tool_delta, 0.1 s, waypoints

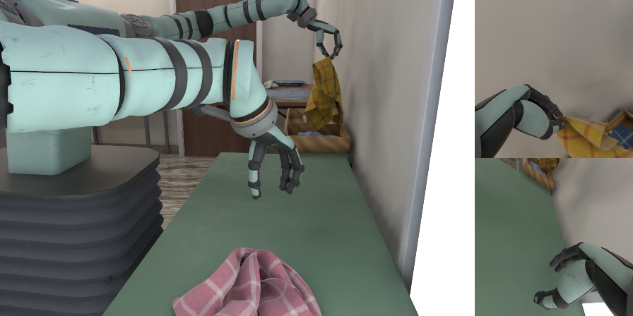R 51 208 521, -5 100 -3, 80 6 60, 46, tips 13 10 104, 18 69 105, 3 69 105. L 275 24 1114, 14 99 -2, -98 15 16, 0, tips 13 -35 102, 17 -46 104, 3 -46 103. Base. Camera 297, 0 29 96, 100 1 0

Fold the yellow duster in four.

R500500500500500500499t500501500i500500500m500500500 L501500477501500500500t501495498i500505498m500500500 B500500500
